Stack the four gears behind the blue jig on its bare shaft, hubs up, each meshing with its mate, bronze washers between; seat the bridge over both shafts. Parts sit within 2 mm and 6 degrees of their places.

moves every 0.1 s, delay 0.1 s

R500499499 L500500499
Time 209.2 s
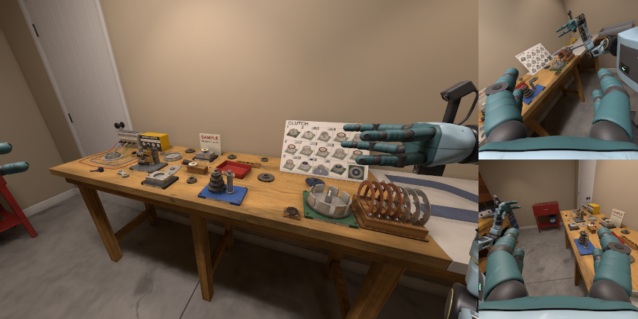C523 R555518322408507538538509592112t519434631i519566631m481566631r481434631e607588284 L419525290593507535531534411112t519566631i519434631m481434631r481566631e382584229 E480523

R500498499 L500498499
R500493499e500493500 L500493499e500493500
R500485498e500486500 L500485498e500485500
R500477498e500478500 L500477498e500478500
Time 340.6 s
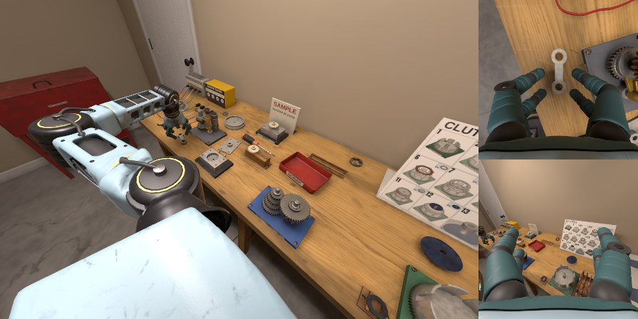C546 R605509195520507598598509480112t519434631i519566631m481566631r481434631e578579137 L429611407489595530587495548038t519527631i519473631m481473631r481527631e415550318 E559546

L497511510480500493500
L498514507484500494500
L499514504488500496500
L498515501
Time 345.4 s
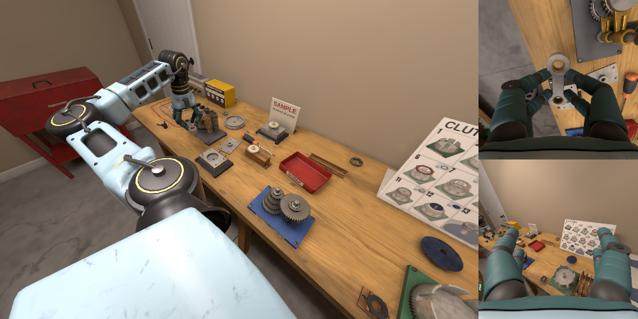C546 R605508195520507598598509480112t519434631i519566631m481566631r481434631e578579137 L451588389499600501584500554018t518516630i519483631m481483630r481517630e417548322 E559546

L550484452498496499500e499490497
L551486452498497499500e502498503
L550488452498496499500e505503508
L551490452499496499500e508505513
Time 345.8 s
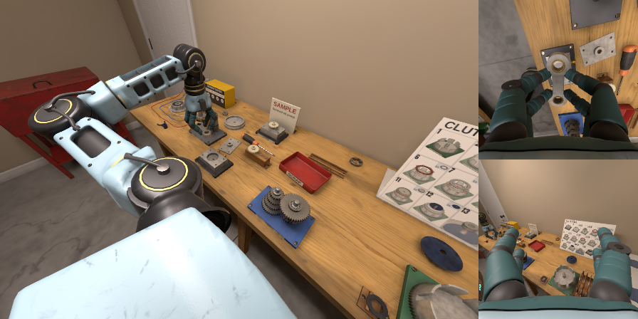C546 R605509195520507598598509480112t519434631i519566631m481566631r481434631e578579137 L468582373499600501582500557018t518516630i519483631m481483630r481517630e416544320 E559546

L551492451499496499500
L551493451499497499500
L551495451498497500500
L551496451498497500500
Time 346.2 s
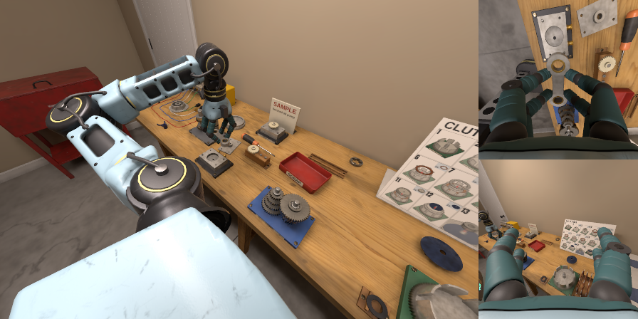C546 R605509195520507598598509480112t519434631i519566631m481566631r481434631e578579137 L486579357500600501579499561018t518516630i519483631m481483630r481517630e420545325 E559546

L552498451499496499500
L552499451499496499500
L551501451499496499500
L551502451499496499500
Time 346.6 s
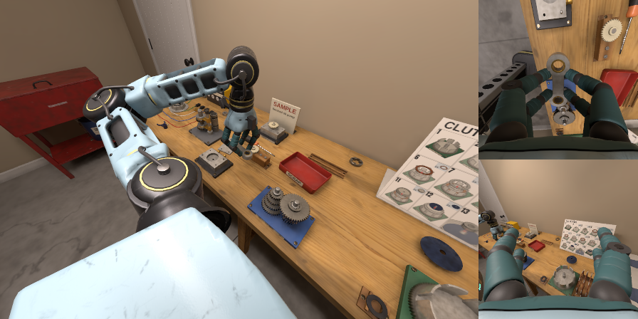C546 R605509195520507598598509480112t519434631i519566631m481566631r481434631e578579137 L503578341499600501576500565018t518516630i519483631m481483630r481517630e431545337 E559546

L551504451499496499500
L550506452498496499500
L547509454498496499500e573510520
L541512459499496499500e564507512
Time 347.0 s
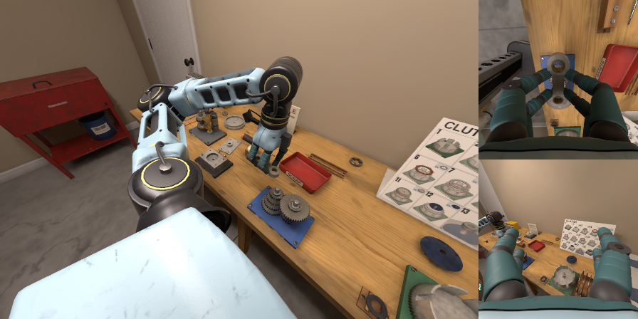C546 R605509195520507598598509480112t519434631i519566631m481566631r481434631e577579137 L521580325499600501573500568018t518516630i519483631m481483630r481517630e453549349 E559546

L533515466499496499500
L521518477
L511519487499498499500
L503518495
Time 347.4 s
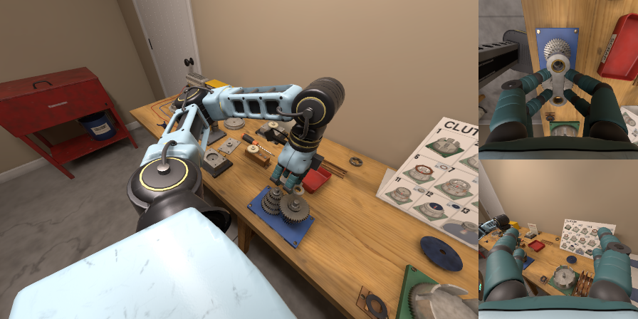C546 R605509195520507598598509480112t519434631i519566631m481566631r481434631e577579137 L533584313499600500570500571018t518516630i519483631m481483630r481517630e472552352 E559546

L500515499
L499510500
Lt500488495i499521490m499520491r499480491
Lt500490497i499517493m499516494r499484494
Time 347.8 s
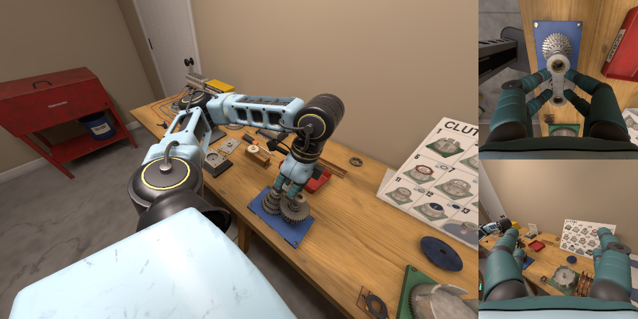C546 R605509195520507598598509480112t519434631i519566631m481566631r481434631e577579137 L535590312500600500569500572018t518516630i519483631m481483630r481517630e472553352 E559546

hold
Li499517493
Lt501489496i499517493r499483493
hold
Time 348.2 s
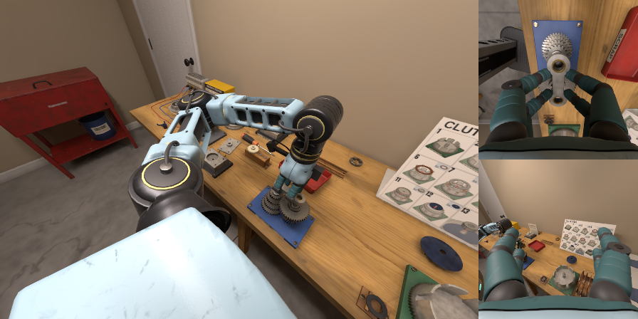C546 R605509195520507598598509480112t519434631i519566631m481566631r481434631e577579137 L535590312500600500569500572018t518517631i519483631m481483630r481517631e472554352 E559546

hold
hold
hold
L498500500
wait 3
L498500500
hold
L497501499
L497503499
L498504499
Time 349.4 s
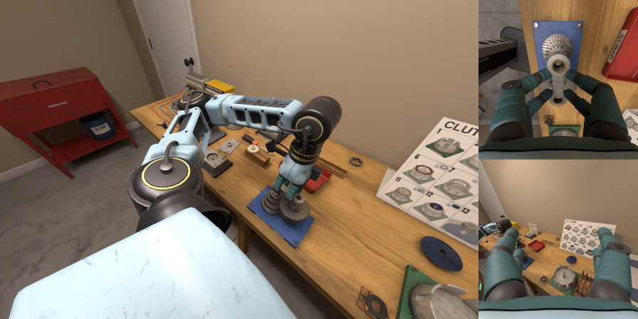C546 R605509195520507598598509480112t519434631i519566631m481566631r481434631e577579137 L534591312500600500569500572018t518517631i519483631m481483631r481517631e471554352 E559546

L499505500
L499506500
L499506500
L499506500t500487495i500519492m500519492r500481492
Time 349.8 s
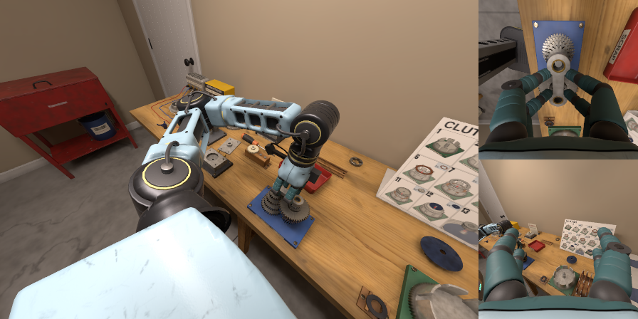C546 R605509195520507598598509480112t519434631i519566631m481566631r481434631e577579137 L534593312500600500569500572018t518517631i519483631m481483631r481517631e471554352 E559546

L499506500t500485494i500522490m500522490r500478490
L498506500t500484493i500524489m500524489r500476489
L498506500
L499505500
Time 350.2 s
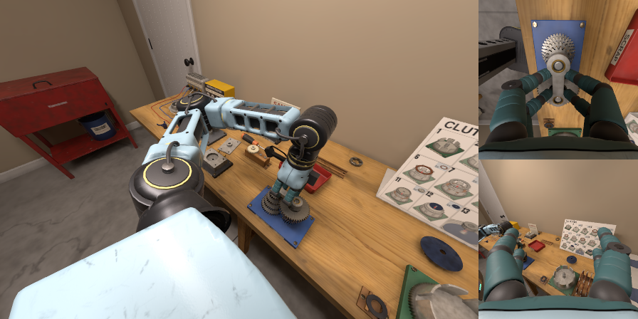C546 R605509195520507598598509480112t519434631i519566631m481566631r481434631e577579137 L534595312500600500569500572018t518516630i519483631m481483630r481517630e470555352 E559546

hold
hold
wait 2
Lt501492497i500513495m500512495r500488495
L498500500500500500500t500501500i500501500m500501500r500501500
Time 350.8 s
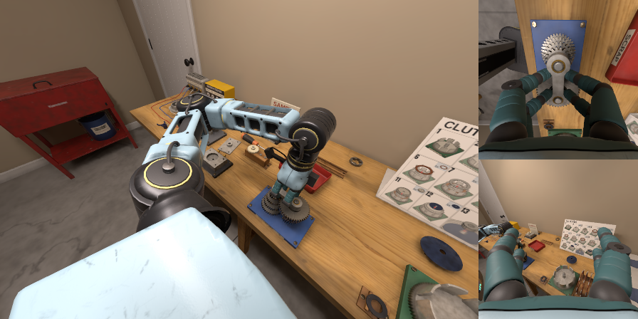C546 R605509195520507598598509480112t519434631i519566631m481566631r481434631e577579137 L534596312500600500569500572018t518517630i519483631m481483631r481517631e470555352 E559546

Lt500502500i500498500m500498500r500502500
L499499500t500504500i500496500m500496500r500504500
L499493500t500507500i500493500m500492500r500507500
L499484500t501508500i500492500m500492500r500508500
L499471500t501505501i500495500r500505500
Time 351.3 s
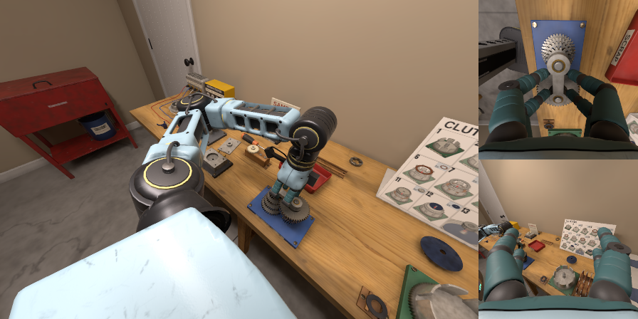C546 R605509195520507598598509480112t519434631i519566631m481566631r481434631e577579137 L534595312500600500569500572029t517523630i519477631m481478631r481522631e471555352 E559546

L499461500501500499500m500498500
L498451500502500495500
L497445499504500491500
L497446499506500486500
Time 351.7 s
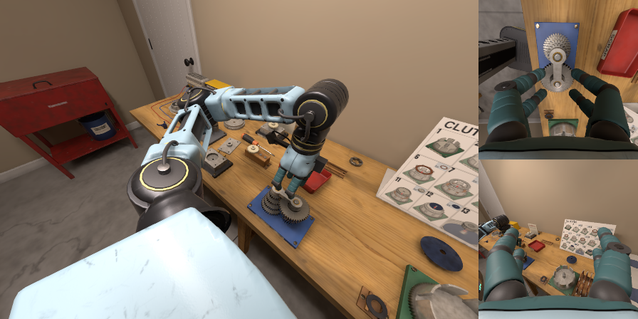C546 R605509195520507598598509480112t519434631i519566631m481566631r481434631e577579137 L534581312503600501569497572036t518526631i519474631m481474631r481526631e472552352 E559546

L497452499508500483500
L497463499508500482500
L497472499508500483500
L497482499507500485500
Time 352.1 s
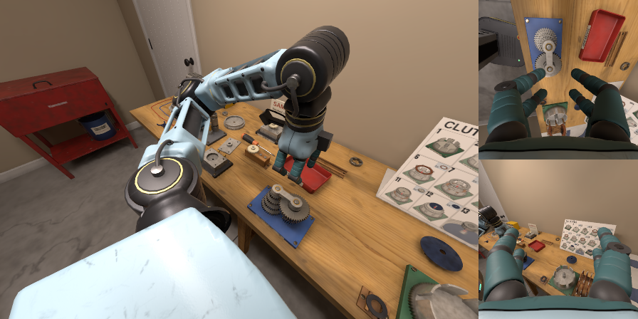C546 R605509195520507598598509480112t519434631i519566631m481566631r481434631e577579137 L534565312522597510567477571036t518526631i519474631m481474631r481526631e471546352 E559546

L498488500506500488500
L499493500504500491500
L500496500503500494500
L500498500
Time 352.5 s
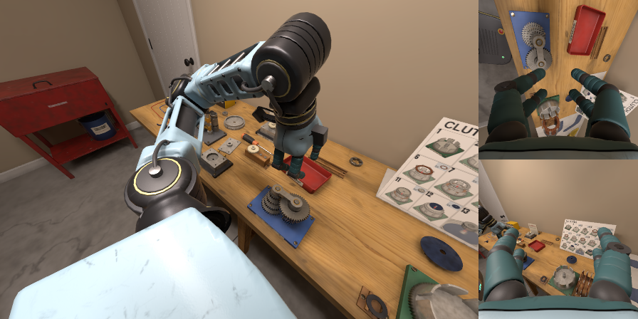C546 R605509195520507598598509480112t519434631i519566631m481566631r481434631e577579137 L534561312536592517562463569036t518526631i519474631m481474631r481526631e467544352 E559546

L499499500501500498500
hold
hold
hold
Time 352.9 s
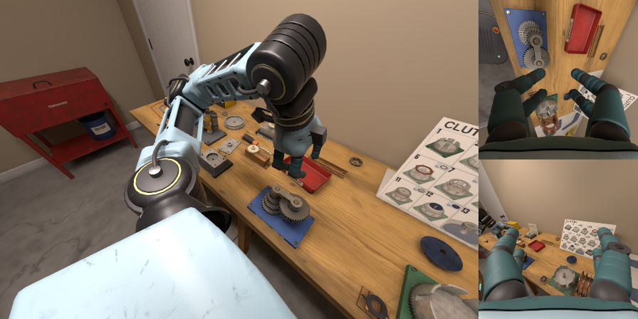C546 R605509195520507598598509480112t519434631i519566631m481566631r481434631e577579137 L534561312538591518561461568036t518526631i519474631m481474631r481526631e466544352 E559546

hold
hold
hold
hold
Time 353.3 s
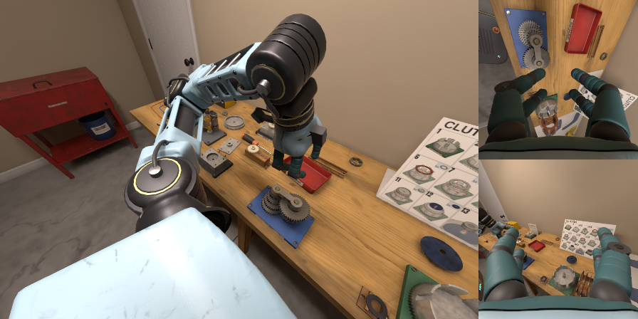C546 R605509195520507598598509480112t519434631i519566631m481566631r481434631e577579137 L534561312538591518561461568036t518526631i519474631m481474631r481526631e466544352 E559546

hold
hold
hold
hold
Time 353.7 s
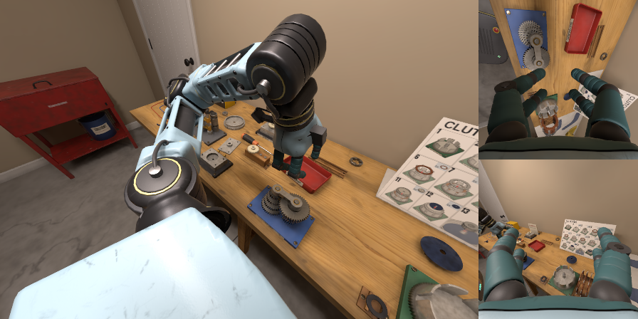C546 R605509195520507598598509480112t519434631i519566631m481566631r481434631e577579137 L534561312538591518561461568036t518526631i519474631m481474631r481526631e466544352 E559546

done
